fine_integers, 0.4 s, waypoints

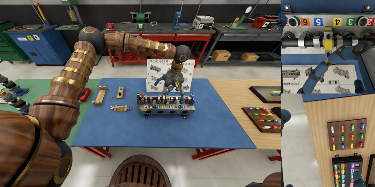R 501 -795 258, 0 0 -100, 74 -67 0, 195, tips 0 -110 179, 145 0 158, 0 110 179, -146 0 158. L 597 -104 184, 0 1 -100, -81 58 0, 9, tips 0 14 162, 116 0 177, -1 -15 162, -116 0 177. Base. Head 10 48. Camera 114 10 685, 65 12 -75, 18 -98 0
50055,-79503,25753,28694,12783,-14,19540,0,-10974,17867,14533,2,15782,10,10953,17881,-14550,3,15792,59726,-10408,18410,-14273,27872,146,863,0,1356,16174,11604,-3,17714,-84,-1467,16201,-11574,22,17651,0,0,0,1762,8409

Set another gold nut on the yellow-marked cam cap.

50015,-79572,25705,28698,12780,-29,19540,0,-10975,17863,14512,2,15800,10,10880,17894,-14558,3,15779,59668,-10379,17857,-14265,27889,129,0,0,997,15942,11593,-3,17722,-89,-776,15800,-11539,22,17666,1,-1,-4,1756,8409
